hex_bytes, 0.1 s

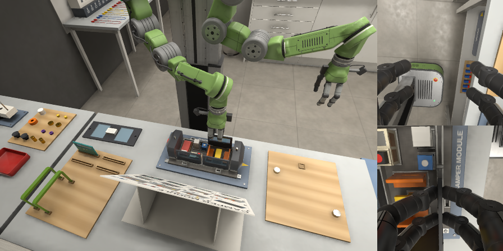R 73 671 537, 1 100 0, 27 -1 96, 0, tips 19 -7 146, 18 8 146, -18 8 146, -18 -8 146. L 504 575 644, 0 100 -1, -24 -1 -97, 69, tips 18 43 147, 18 -42 146, -18 -42 147, -18 42 146. Base. Camera 776, -5 74 67, 100 6 0

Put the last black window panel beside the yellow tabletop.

7F87FD803800800800FFF80080080080080080080080080080080080080880180580080080072F800800800800800800800800800800800800800800800
